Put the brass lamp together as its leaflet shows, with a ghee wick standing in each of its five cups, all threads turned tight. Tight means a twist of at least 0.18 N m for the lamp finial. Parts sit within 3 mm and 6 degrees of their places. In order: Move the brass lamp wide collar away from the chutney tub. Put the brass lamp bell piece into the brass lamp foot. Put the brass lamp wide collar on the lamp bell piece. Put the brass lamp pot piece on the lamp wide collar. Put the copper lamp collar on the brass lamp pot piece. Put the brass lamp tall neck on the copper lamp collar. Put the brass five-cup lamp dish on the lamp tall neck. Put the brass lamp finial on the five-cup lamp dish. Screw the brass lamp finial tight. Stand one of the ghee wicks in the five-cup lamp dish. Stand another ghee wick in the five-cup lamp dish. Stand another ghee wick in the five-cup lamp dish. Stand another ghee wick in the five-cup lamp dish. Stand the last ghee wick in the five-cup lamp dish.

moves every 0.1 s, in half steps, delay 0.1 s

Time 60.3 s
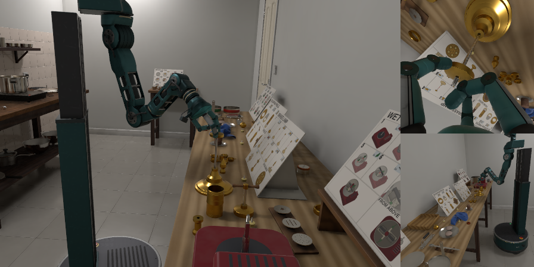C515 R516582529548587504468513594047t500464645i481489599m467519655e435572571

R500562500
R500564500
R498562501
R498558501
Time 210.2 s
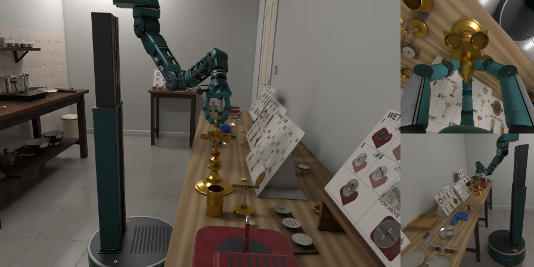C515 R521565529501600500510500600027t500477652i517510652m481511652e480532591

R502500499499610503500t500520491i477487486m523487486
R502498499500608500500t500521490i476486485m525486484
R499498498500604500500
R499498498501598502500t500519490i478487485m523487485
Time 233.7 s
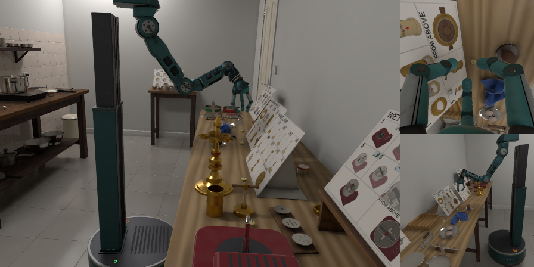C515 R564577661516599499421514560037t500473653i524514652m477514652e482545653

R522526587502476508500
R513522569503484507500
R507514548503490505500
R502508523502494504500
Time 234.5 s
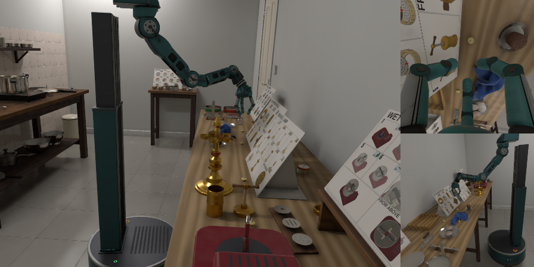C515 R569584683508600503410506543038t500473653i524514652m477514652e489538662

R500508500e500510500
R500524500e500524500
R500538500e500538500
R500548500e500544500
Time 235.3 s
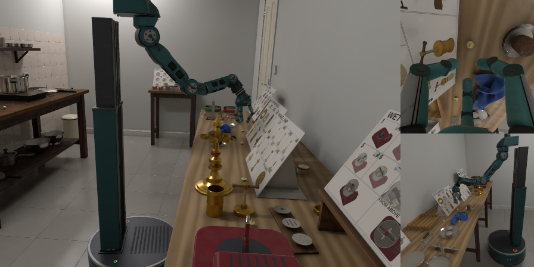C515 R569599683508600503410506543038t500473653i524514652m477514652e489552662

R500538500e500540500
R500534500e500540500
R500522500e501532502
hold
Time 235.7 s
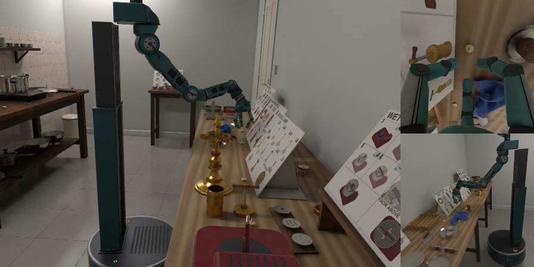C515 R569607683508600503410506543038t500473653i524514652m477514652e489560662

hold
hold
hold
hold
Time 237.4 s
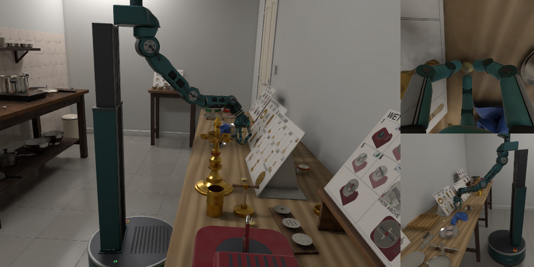C515 R569628683508600503410506543024t500480652i518510652m483510653e490559662

Rt500503500i498499500m503499500
Rt500505500i496498500m505497500
Rt500505500i496498500
Rt500505500i496498500m505497500
Rt500505500i496497500m505497500
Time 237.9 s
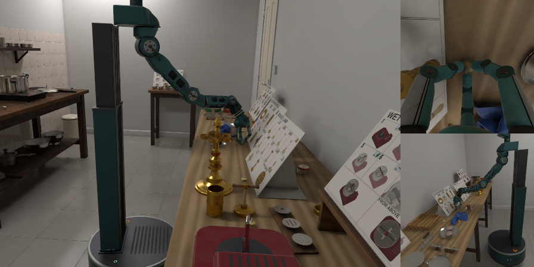C515 R569628683508600503410506543014t500485652i514508652m487507653e490559662

Rt500505500i496497500m505497500
Rt500505500i496497500m505497500
Rt500505500i499500500m505497500
Rt500501499i498499499m502499499
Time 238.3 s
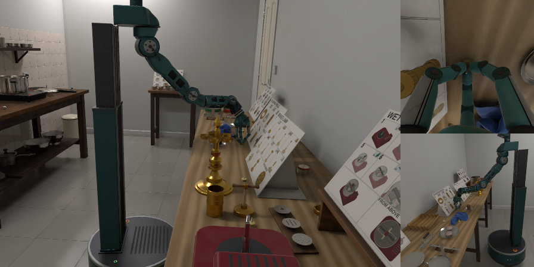C515 R569628683508600503410506543006t500490653i512507653m491505654e490559662

Rt500504497i493496496m506497496
Rt500507495i489493493m510494493
Rt500508496
R500498500i488493493
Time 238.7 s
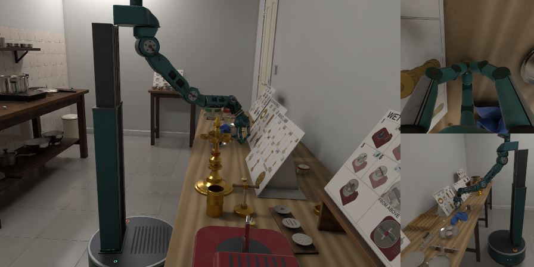C515 R569628683508600503410506543004t500491652i511507653m492504652e490559662

R500480500t500508496i487492492m511494493
R500460500i491495495m510495494
R500444500t500505498i495497498m507496497
R500438496
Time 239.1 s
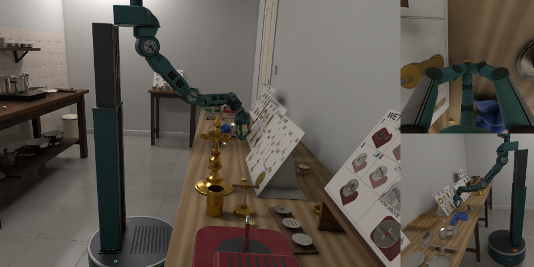C515 R569620683508600503410506543001t500491652i508505651m493504652e489560661

R502438477496502500500
R504440454490506502500t500506497i493496496m508495495
R504450429487510504500t500507496i492495495m509495494
R504458412484512503500t500508495m510494493
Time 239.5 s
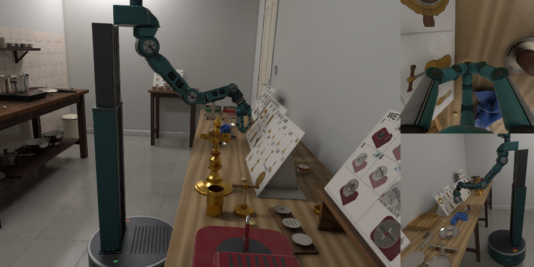C515 R570607673507600497412508546001t500491652i508505652m494504652e490560659

R500464402482514504500t500508496i492495495
R497466402483516506500i492495495m509494494
R493468401483518506500i492495495m509494494
R491468402483518506500t500506497i494496496m507495495
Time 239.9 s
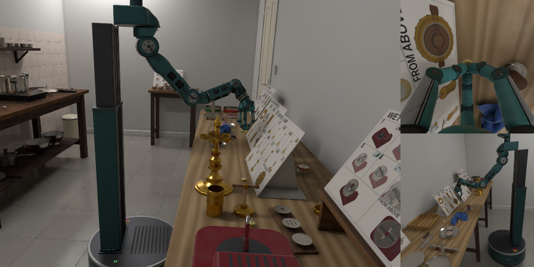C515 R569600651502599484418511555001t500491652i508505652m494504652e491561653

R487468402484520508500t500507497i493495496m508495495
R482466402485520510500t500507496i493495495m509494494
R479466404486520509500t500508496i492494495m509494494
R475466406486522509500i492494495m509494494
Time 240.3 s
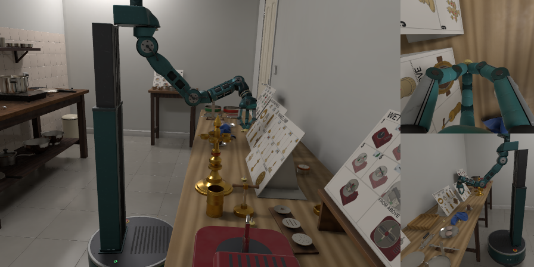C515 R566593632494597474425513565001t500491652i508505651m493504652e493560648

R471464407489522510500i492494495m509494494
R469462406491522509500
R467458407493524508500
R466458410493526508500
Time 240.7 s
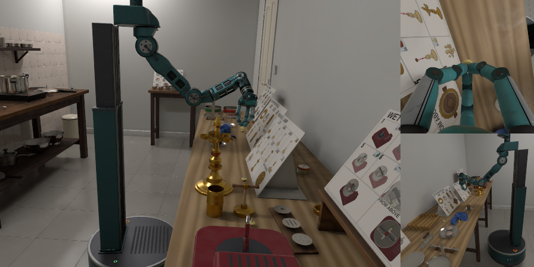C515 R559585611484594469436514576001t500492652i508505651m493504652e495559641

R465456413494526507500
R465454413498524505500i492494496m509493494
R467450412502526504500i492494496m509493494
R468448414503526501500i492494496m509493494
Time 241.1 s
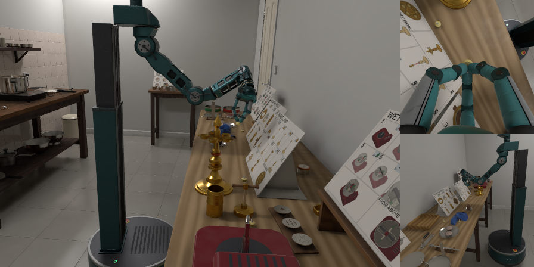C515 R550574589473592473454512588001t500492652i508505652m494504652e500554628

R471446412503524496500i492494495m509493494
R474444413504524494500i492494495m509493494
R476444412502524490500i492494495m509493494
R476444412501524488500i493494495m509493494
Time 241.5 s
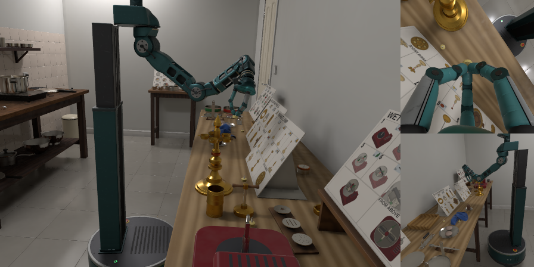C515 R544563573472594480469511594000t500492652i508505652m494504652e502549619

R476446412502524486500i493494495m509493494
R478448411500522482500i493494495m509493494
R475450410498522481500i493494495m508493494
R470454410498522481500i493494495m508493494
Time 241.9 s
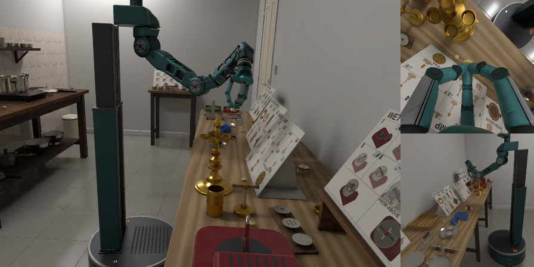C515 R539550551482597485490513599000t500492652i508505652m494504652e502538601

R463460409497524479500i493494495m508493494
R459468409495526480500i493494496m508493495
R453480410495526480500i493494496m508493495
R447496412496526482500i493494496m508493495
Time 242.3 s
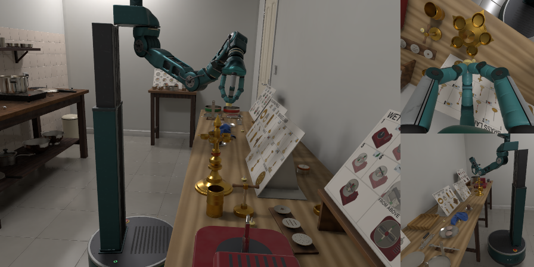C515 R530543531494599485511516598001t500492652i508505652m493504652e496533588

R443524423499526483500i493494495m508492494
R446550437502524486500i493494495m508492494
R459570464506518490500i493494495m508492494
R474578488510512493500i493494496m508492494
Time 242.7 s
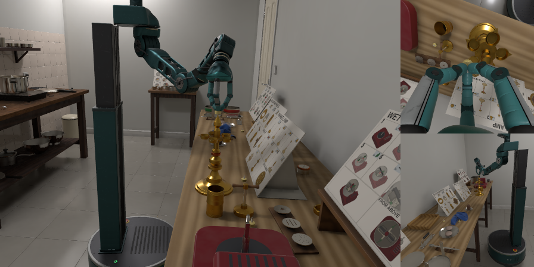C515 R519553517502599487530511595001t500492652i508505651m493504652e487537581

R487568504509506496500i493494496m508492494
R495546509505504497500i493494496m508492494
R499522507i493494495m508492494
Ri493494495m508492494
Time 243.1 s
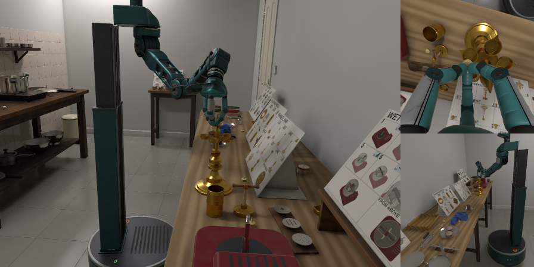C515 R517564518504600492534506594001t500492652i509505652m494504652e484542582

Ri493494495m508492494
Rt500508495i493494496m508492494
R500502500i493494496m508492494
R503520501502498499500i493494496m508492494
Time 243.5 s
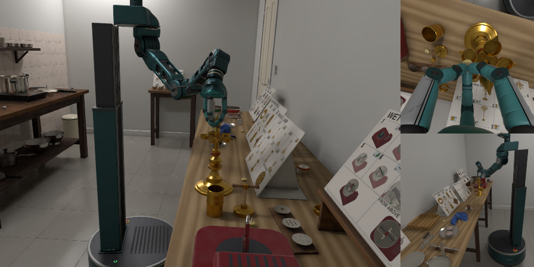C515 R517564518504600492534506594000t500492651i509505652m494504652e484542582

R503536501i493494496m508492494
R501540502502500499500t500508496i493494496m508492494
R501536502i493494495m508492494
R500528500499500498500i493494495m508492494
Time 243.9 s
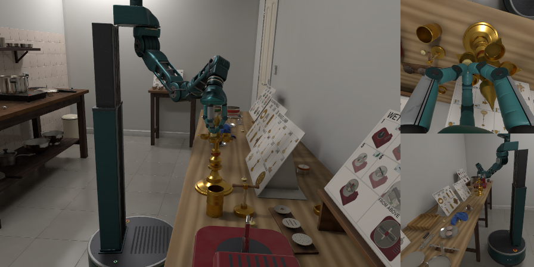C515 R518571518505600493533505594001t500492651i509505652m494504652e482545583

R500522500i493494496m508492495
Ri493494496m508492494
Ri493494496m508492494
Ri493494496m508492494
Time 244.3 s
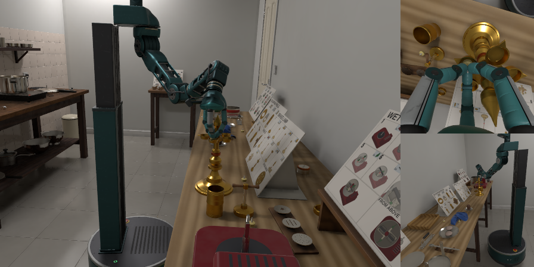C515 R518575518506600493533505594001t500492651i509505652m494504652e481547584

R500502500i493494496m508492494
Ri493494496m508492494
Ri493494496m508492495
Rt500504498i497497498m504496497
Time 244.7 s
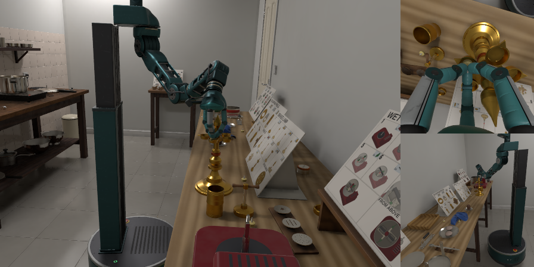C515 R518575518506600493533505594001t500492651i508505652m494504652e481547584

Rt500500499i499500500m501500500
Rt500499500i501501500m499500500
Rt500499500i502501500m499501500
Rt500498500i502501500m498501500
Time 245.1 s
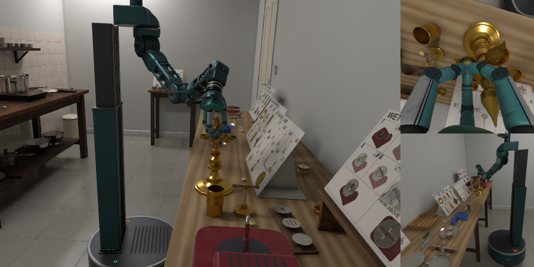C515 R518575518506600493533505594003t500490652i509505652m492504652e481547584

Rt500497500i503502500m498501500
Rt500490500i509505500m490506500
Rt500492501m491505500
Ri505503500
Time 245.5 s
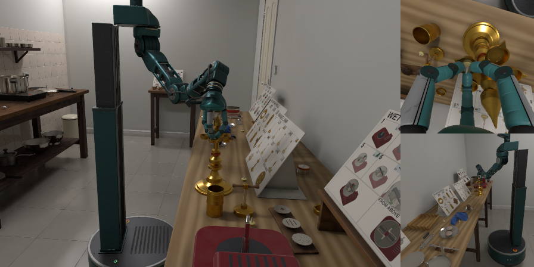C515 R518575518505600493533505594019t500482652i516509652m485508652e481547584

Ri502501501
R500488500i500500501
R500470500
R500452500
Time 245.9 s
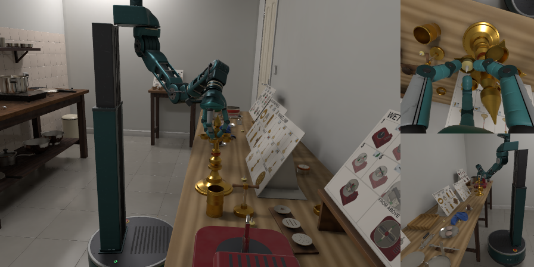C515 R518572518506600493533505594024t500480653i518510652m482510652e482546584

R499438498498500501500
R498424501494498501500
R500412504489494501500
R510412517484492499500
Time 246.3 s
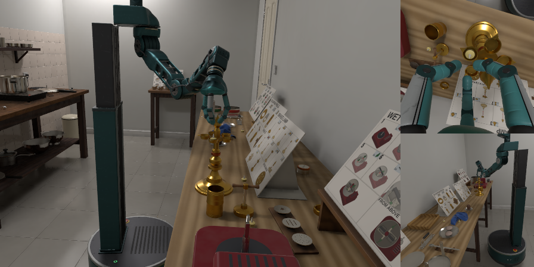C515 R517556518506599488531510595024t500480653i518510653m482510652e485540581

R530422539481490493500
R545446558484488490500
R556474571489486490500
R559500578492488488500
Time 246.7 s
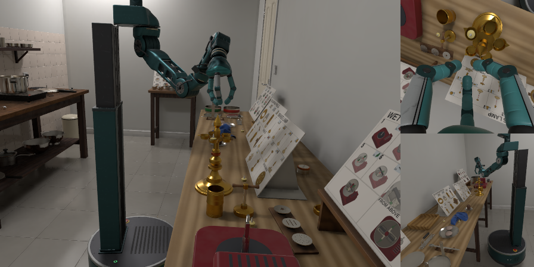C515 R527544529514596477524519595024t500480653i518510653m482510652e491541588

R556520580493492486500
R544534574498494486500
R535542568500494487500
R527540556502494490500
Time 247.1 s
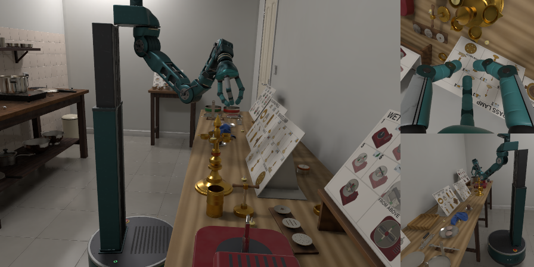C515 R537550546525594475520520596024t500480653i518510653m482510652e492551600

R519532540501494493500
R511520523503496496500
R504508509
hold
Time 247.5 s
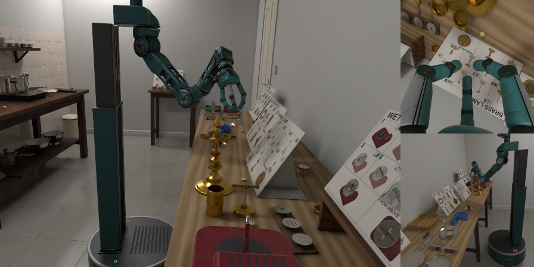C515 R540555552529593477518519597024t500480653i518510653m482510652e490555604

hold
hold
hold
B497500503
B489500511
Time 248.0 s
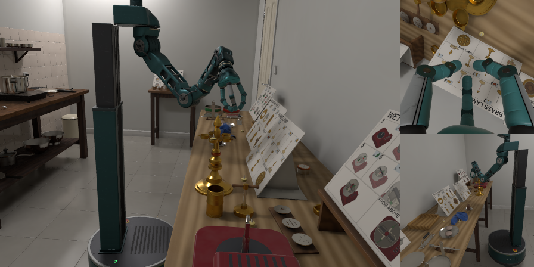C515 R540555552529593477518518597024t500480653i518510653m482510652e490555604

B478500523
R492496502499500498500 B466499536
R490496502 B455498547
R493496503 B447497554
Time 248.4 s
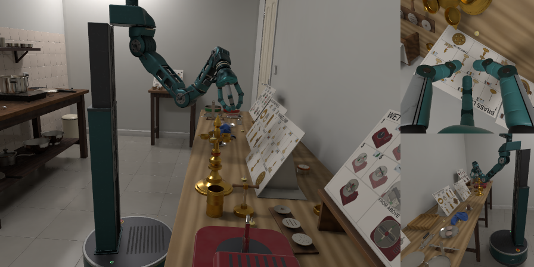C515 R536555561530593479510519598024t500480653i518510653m482510652e479555610

B442497559
B438496563
B436496565
B436496564
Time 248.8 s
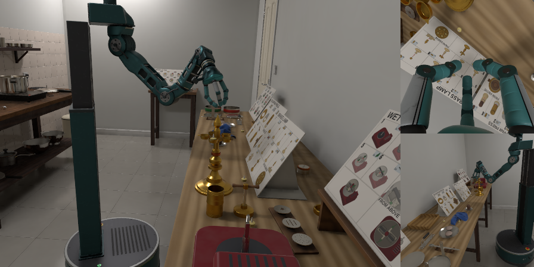C515 R522555580534593485492519598024t500480653i518510653m482510652e456555618

B439497561
B444497556
B451498549
B461498540
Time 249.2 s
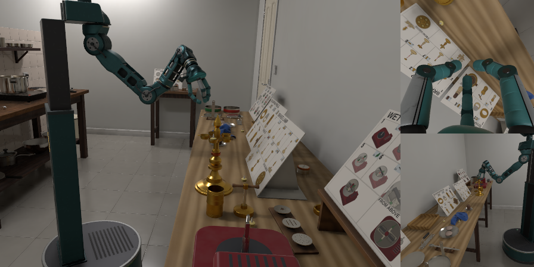C515 R504554595537593492474519595024t500480653i518510653m482510652e434555620

B472499529
R505504502 B483499516
R506504499
hold
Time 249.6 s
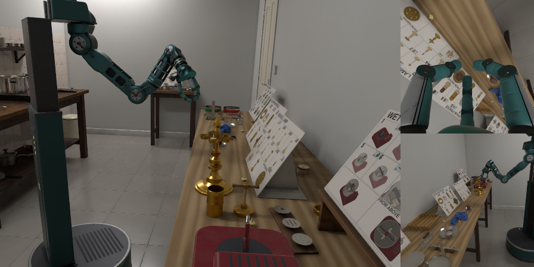C515 R496554600537593494467519593024t500480653i518510653m482510652e427555620

hold
R501500502
hold
hold
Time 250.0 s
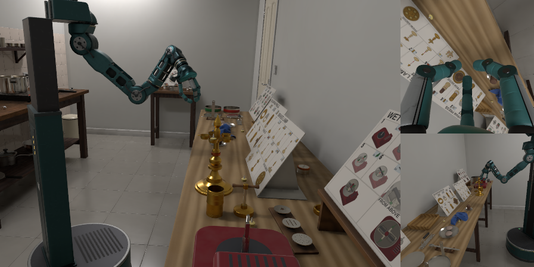C515 R497555600537593494467519593024t500480653i518510653m482510652e427555620

hold
hold
hold
B503500504
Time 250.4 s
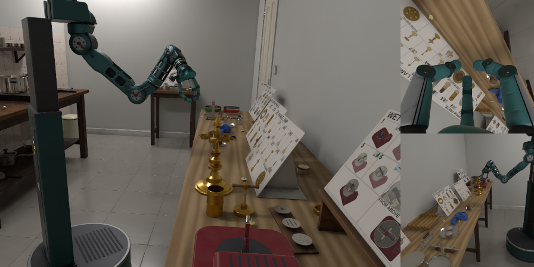C515 R496554600537593494467519593024t500480653i518510653m482510652e427555620

B511500512
B522500524
R505502506 B532501537
B540502549
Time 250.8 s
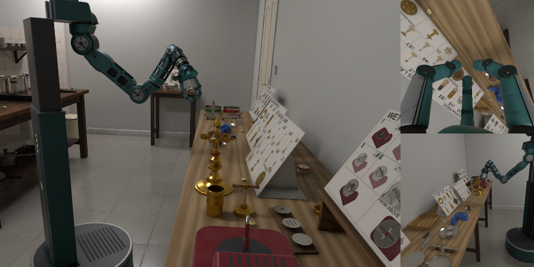C515 R501554609537593496464518591024t500480653i518510653m482510652e433555630

R505504511 B548503557
B555504563
B560504568
R500500504 B564505571
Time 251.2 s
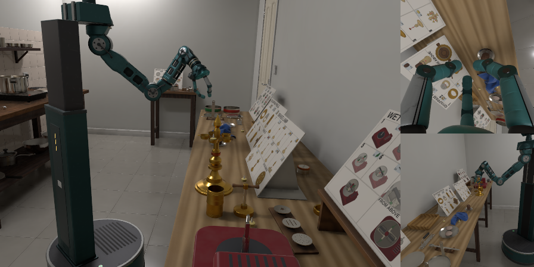C515 R515555645537593502450518585024t500480653i518510653m482510652e442555652

B567505574
B568505573
B566505572
B564505570
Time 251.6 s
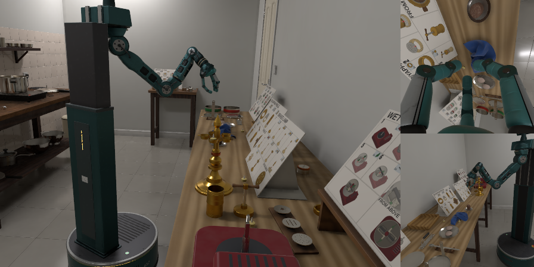C515 R525555708535593510431518570024t500480653i518510653m482510652e453555701

B560505564
B554504557
R498498496 B547503549
B539502540
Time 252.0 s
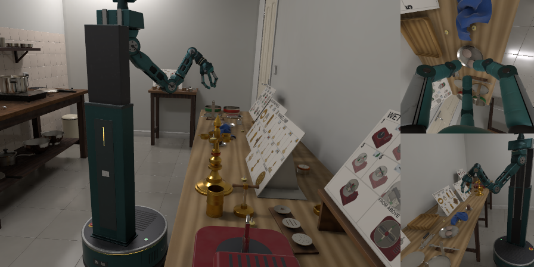C515 R521555758533593517419519555024t500480653i518510653m482510652e453555735

B530502531
R498496492 B521502521
B511501510
R501498493
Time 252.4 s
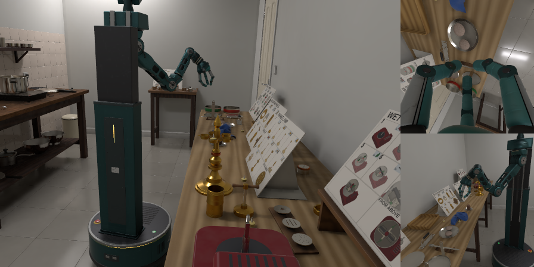C515 R516555780531593520414519548024t500480653i518510653m482510652e451555748

hold
hold
hold
hold
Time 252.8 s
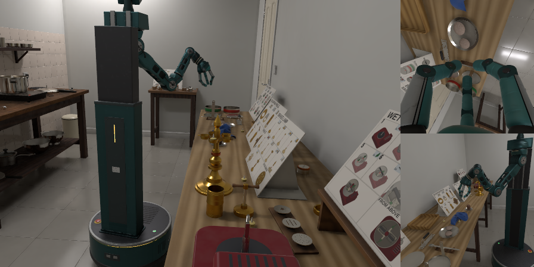C515 R517554778531593520414518548024t500480653i518510653m482510652e451555748

R499500503
hold
hold
hold
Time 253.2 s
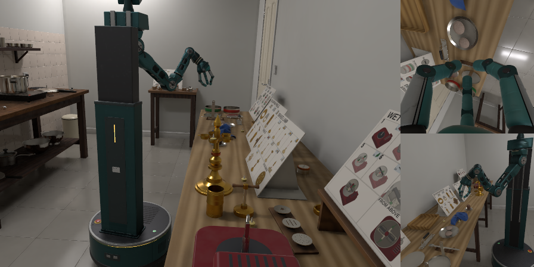C515 R517555779531593520414519548024t500480653i518510653m482510652e451555748

B500500500
B501500497
B503500489
B506500478
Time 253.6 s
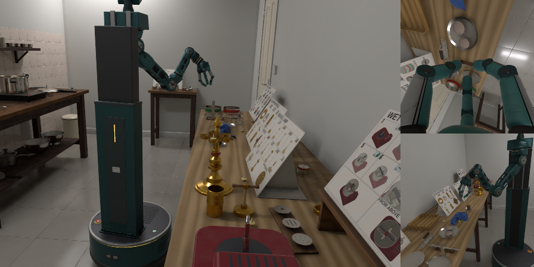C515 R517554779531593520414519548024t500480653i518510653m482510652e452555748

R502500499 B510500467
B513499456
R503502501 B515499446
B518499439
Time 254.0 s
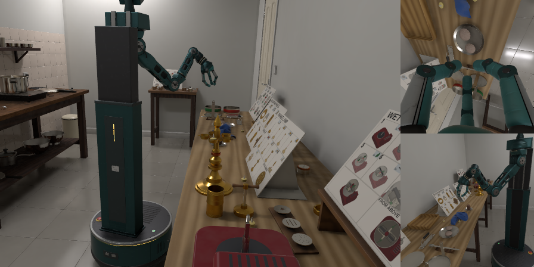C515 R527554770533593517420519557024t500480653i518510653m482510652e460555746

R501500497 B520499433
B521498425
B523498420
B524498419
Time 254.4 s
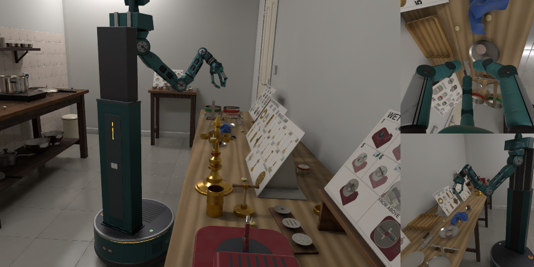C515 R544554751536593510433519572024t500480653i518510653m482510652e474555741

B524498417
R502500499 B524498417
B524498419
B523498422
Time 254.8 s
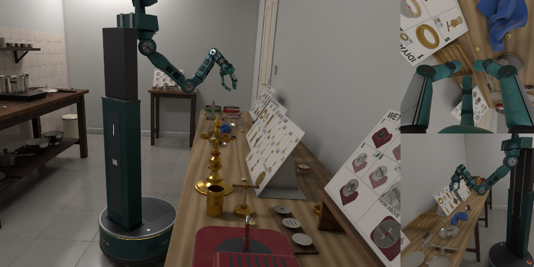C515 R559554725537593501452519585024t500480653i518510653m482510652e488555731

B521498427
B520498434
R498500501 B518498442
B515498451
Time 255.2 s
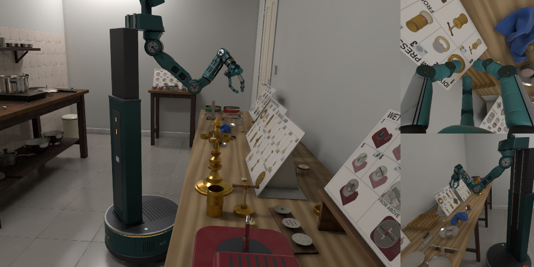C515 R566554698536593493471518594024t500480653i518510653m482510652e498555720

B512499461
R498498501 B509499471
B506499481
R499498503 B503499492
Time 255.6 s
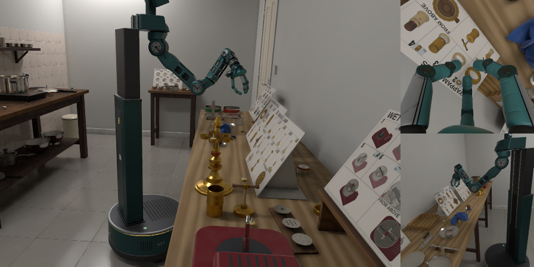C515 R567555685535593489481518597024t500480653i518510653m482510652e502555715

hold
R499500503
hold
hold
